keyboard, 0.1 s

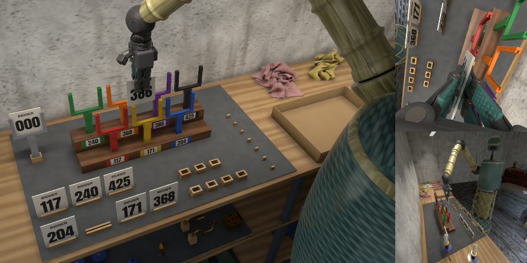R -122 786 1105, 0 100 0, -46 -1 89, 2. Base. Camera 1121, 5 66 75, 100 -8 0

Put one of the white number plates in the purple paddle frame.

> d6 r8 w22 x2
